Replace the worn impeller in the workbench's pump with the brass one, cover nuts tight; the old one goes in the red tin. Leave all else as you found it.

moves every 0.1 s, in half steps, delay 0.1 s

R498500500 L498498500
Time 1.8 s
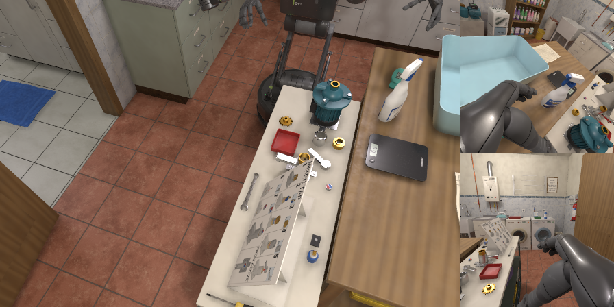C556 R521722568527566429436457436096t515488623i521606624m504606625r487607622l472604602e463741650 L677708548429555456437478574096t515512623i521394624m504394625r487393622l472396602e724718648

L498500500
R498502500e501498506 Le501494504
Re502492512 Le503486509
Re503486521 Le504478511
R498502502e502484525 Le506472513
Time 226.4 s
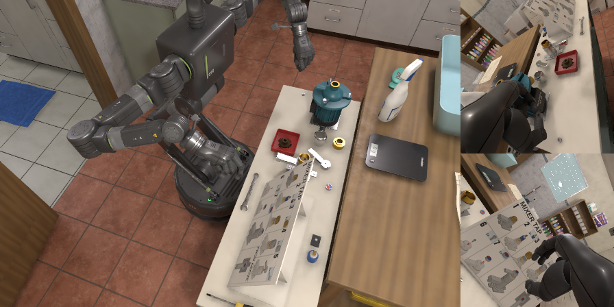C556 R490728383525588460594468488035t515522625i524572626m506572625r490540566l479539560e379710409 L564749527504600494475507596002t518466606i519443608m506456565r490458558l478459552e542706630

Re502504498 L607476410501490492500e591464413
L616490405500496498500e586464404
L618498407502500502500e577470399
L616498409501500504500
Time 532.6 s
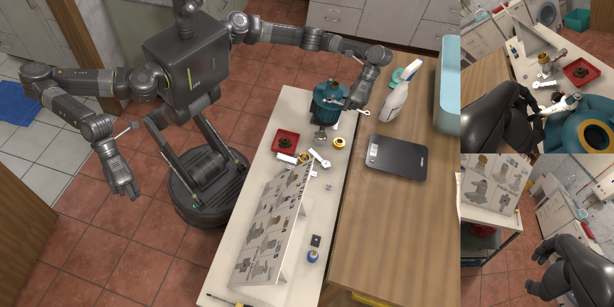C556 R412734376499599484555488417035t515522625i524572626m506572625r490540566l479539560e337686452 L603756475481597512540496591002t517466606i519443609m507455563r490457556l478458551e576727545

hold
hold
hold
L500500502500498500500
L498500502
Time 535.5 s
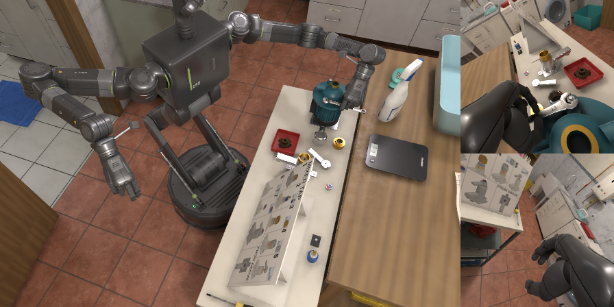C556 R412734376499599484555488417035t515522625i524572626m506572625r490540566l479539560e337686452 L600757478480597511532496595002t517466607i520443609m507455563r490457556l478458551e575728553

hold
hold
L492498487500522500500
L486498473500546500500
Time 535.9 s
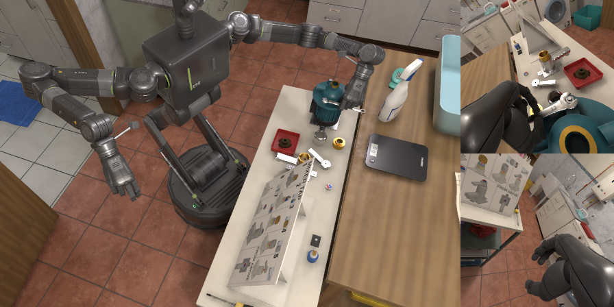C556 R412734376499599484555488417035t515522625i524572626m506572625r490540566l479539560e337686452 L600757478480597511532496595002t517466607i520443609m507455563r490457556l478458551e575729553

L477500466500562500500
L473500467500566500500
L470498471500566500500e504484426
L468498473500566500500e505472432
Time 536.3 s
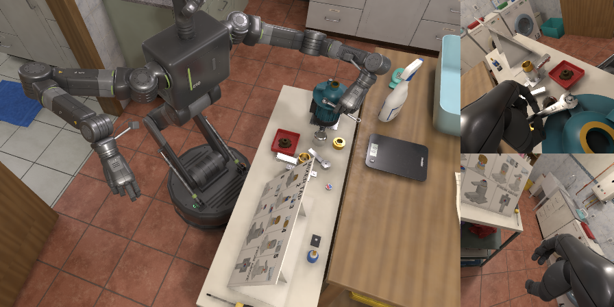C556 R412735376499599484555488417035t515522625i524572626m506572625r490540566l479539560e337686452 L596758472486597517565496576002t517466607i520443609m507455563r490457556l478458551e576728540

L467498479500564500500e505464444
L465498480500564500500e504464450
L462496484500566500500e501464456
L461496488500562500500e500468462
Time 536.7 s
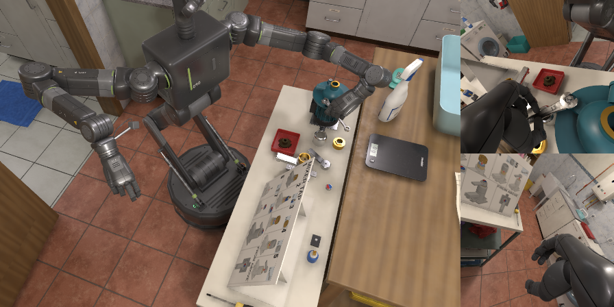C556 R412735376499599485555488417035t515522625i524572626m506572625r490540566l479539560e337686452 L591758469494597522590496543002t518466607i520444609m507455563r490457556l478458551e577723529

L473496494500542500500e500478476
L484498497500520500500
hold
L494496499
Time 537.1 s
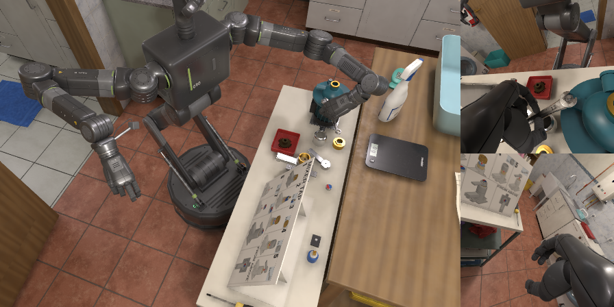C556 R412735376499599485555488417035t515522625i524572626m506572625r490540566l479539560e337686452 L587758467499597523598496520002t518467607i520444609m507455563r490457556l478458551e577719524

hold
Le502490502
Le503478507
Lt502491495i500506497e505466509
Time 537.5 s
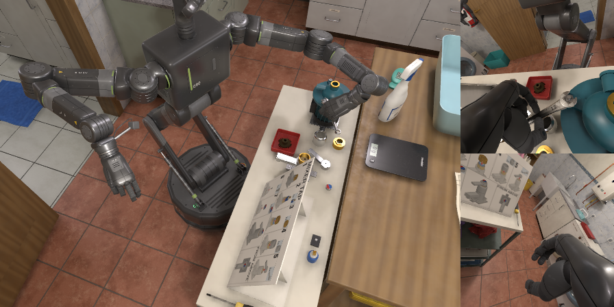C556 R412734376499599485555488417035t515522625i524572626m506572625r490540566l479539560e337686452 L587758467499597523598496520002t518467607i520444609m507455563r490457556l478458551e577718524

Le505460507
Le506456503
Le504456503
Le502456500
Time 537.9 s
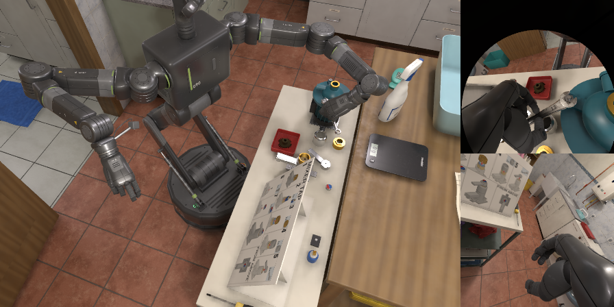C556 R412735376499599485555488417035t515522625i524572626m506572625r490540566l479539560e337686452 L587758467499597523598496520002t518467607i519444610m507455563r490457556l478458551e578711525

Le500456500
Le498454500
Le499460494
Le497460491
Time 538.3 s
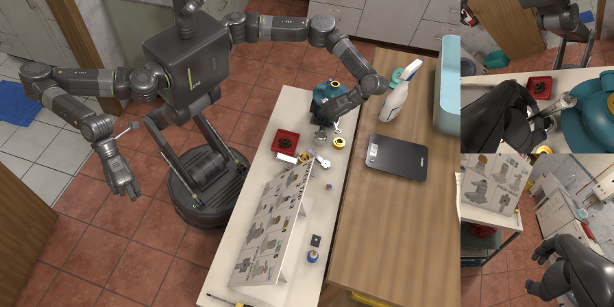C556 R412735376499599485555488417035t515522625i524572626m506572625r490540566l479539560e337686452 L587758467499597523598496520002t518467607i519444610m507455563r490457556l478458551e578703525

Le495462493
hold
hold
hold
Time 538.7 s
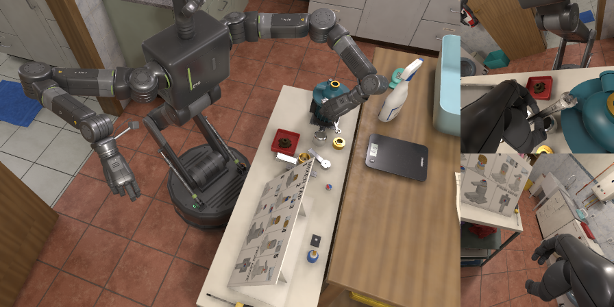C556 R412734376499599484555488417035t515522625i524572626m506572625r490540566l479539560e337686452 L587758467499597523598496520002t518467607i519444610m507455563r490457556l478458551e578697523

hold
L486498498500514500500
L478498499500528500500
L470498499500538500500
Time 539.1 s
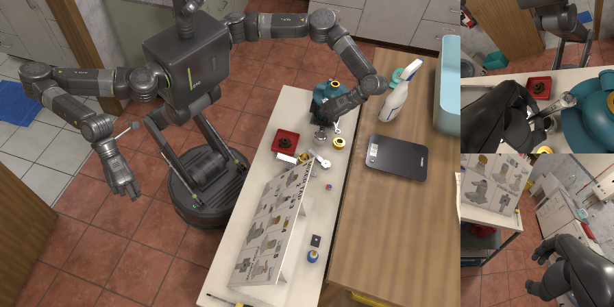C556 R412734376499599485555488417035t515522625i524572626m506572625r490540566l479539560e337686452 L587758467500597523599496515002t518467607i519444610m507455563r490457556l478458551e578697523

L469496501500540500500
L469496503500540500500e497492483
L471496504500538500500e494486485
L477496504500526500500e497490491
